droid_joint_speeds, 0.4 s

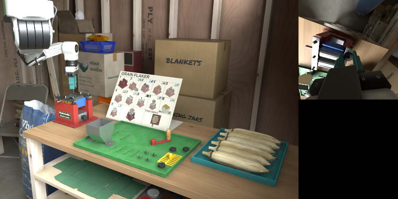R joints -62 70 64 46 -58 -94 -98, 844 390 182, 0 0 -100, 87 50 0, 28. Torso joints 555. Base. Camera -237 -798 544, 82 50 -27, 52 -85 2

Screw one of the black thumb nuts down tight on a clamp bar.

[0.01, -0.02, 0.00, -0.03, 0.02, 0.03, 0.01, 1.00, 0.000, 0.000, 0.000, 0.000]
